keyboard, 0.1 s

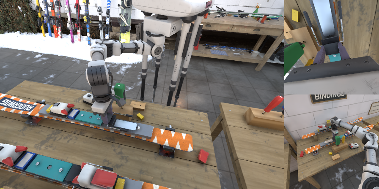R -140 476 366, 0 100 0, -22 0 -98, 41. Base. Camera 604, 2 67 74, 100 -3 0

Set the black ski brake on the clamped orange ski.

> f4 x10
